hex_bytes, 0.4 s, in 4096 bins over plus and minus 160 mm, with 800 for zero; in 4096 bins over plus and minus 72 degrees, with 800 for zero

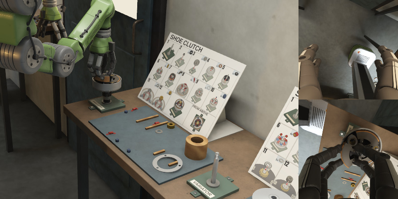R -147 616 1497, -1 100 0, 53 1 85, 24, tips 19 -19 145, 18 20 145, -18 19 145, -18 -19 146. L -403 595 1816, 0 100 0, 82 0 -58, 126, tips 18 74 147, 18 -74 147, -18 -74 147, -18 74 147. Base. Camera 762, 2 43 90, 100 -5 0

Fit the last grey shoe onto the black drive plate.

8047E98AB7FA7FF83BEE880080080080080080080D80B80B800800800800800800800800800000800800800800800800800800800800800800800800800
